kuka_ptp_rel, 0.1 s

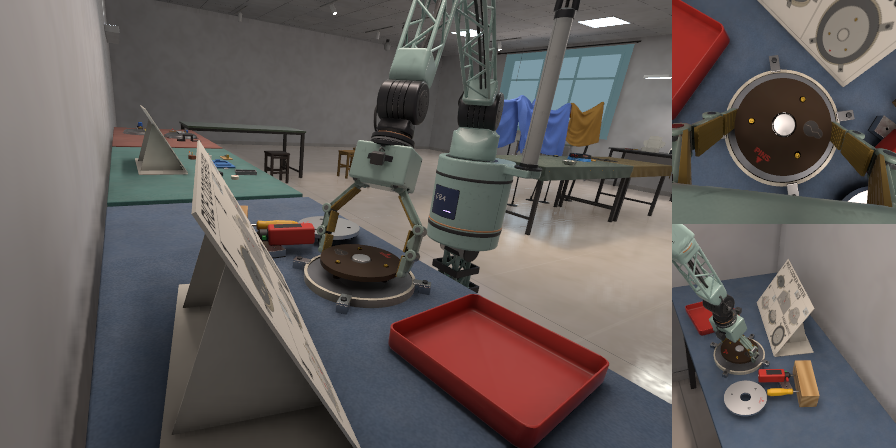R joints -29 50 103 -1 8 0, 815 439 38, 30 17 -94, 49 -87 0, 165. Torso joints 157. Camera 1217 1007 336, -49 -82 -30, -87 49 8

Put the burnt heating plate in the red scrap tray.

PTP_REL {A1 0.00, A2 -0.25, A3 0.07, A4 0.01, A5 0.15, A6 -0.01}
GRIP(147.9)
